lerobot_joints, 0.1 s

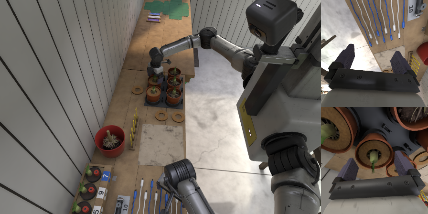R joints 75 66 -92 88 84 -74 -23, 513 -474 114, 0 0 -100, -71 70 0, 94. L joints 119 64 -125 132 94 -75 -56, 379 288 249, 0 0 -100, 87 -50 0, 94. Torso joints 509. Base. Camera 449 498 956, 1 -65 -76, -100 -8 6
{"right_j1.pos": 74.9, "right_j2.pos": 66.4, "right_j3.pos": -92.0, "right_j4.pos": 87.9, "right_j5.pos": 84.4, "right_j6.pos": -73.8, "right_j7.pos": -22.8, "right_grip.pos": 100, "left_j1.pos": 118.8, "left_j2.pos": 63.6, "left_j3.pos": -124.9, "left_j4.pos": 132.3, "left_j5.pos": 93.6, "left_j6.pos": -75.4, "left_j7.pos": -55.7, "left_grip.pos": 99, "t1.pos": 509.2, "forward.pos": 0.0, "left.pos": 0.0, "turn_left.pos": 0.0}

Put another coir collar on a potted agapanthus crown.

{"right_j1.pos": 79.4, "right_j2.pos": 66.4, "right_j3.pos": -92.5, "right_j4.pos": 89.2, "right_j5.pos": 85.9, "right_j6.pos": -77.6, "right_j7.pos": -26.1, "right_grip.pos": 100, "left_j1.pos": 118.8, "left_j2.pos": 63.6, "left_j3.pos": -124.8, "left_j4.pos": 132.2, "left_j5.pos": 93.6, "left_j6.pos": -75.4, "left_j7.pos": -55.7, "left_grip.pos": 99, "t1.pos": 509.0, "forward.pos": 0.0, "left.pos": -0.2, "turn_left.pos": 0.0}
